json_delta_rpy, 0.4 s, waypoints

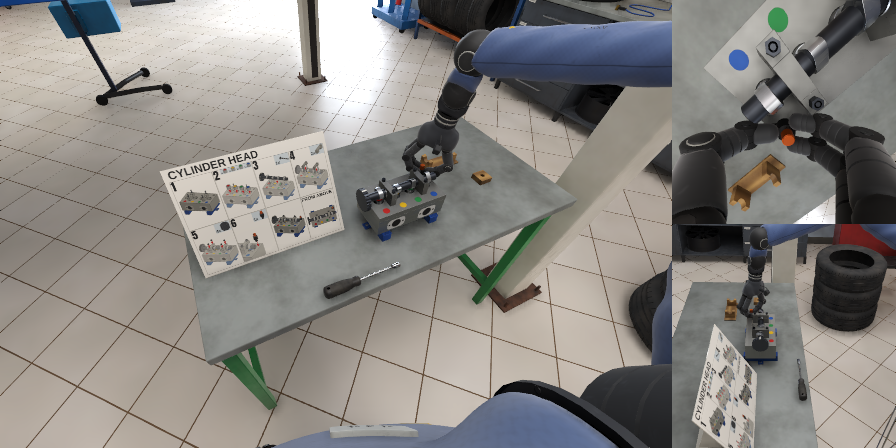R 802 -439 934, 9 11 -99, 52 84 14, 9, tips 0 -18 158, 15 15 161, -15 14 161. Base. Head -12 49. Camera 133 -24 1541, 64 -13 -76, -21 -98 0

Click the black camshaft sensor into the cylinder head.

{"arm": {"position": {"x": -1.1, "y": 0.3, "z": -10.2}, "grip": 0.00, "thumb": {"thumb_x": 0.0, "thumb_y": 12.1, "thumb_z": -7.2}, "index": {"index_x": 0.0, "index_y": -11.1, "index_z": -6.2}, "middle": {"middle_x": 0.0, "middle_y": -10.7, "middle_z": -6.4}}}
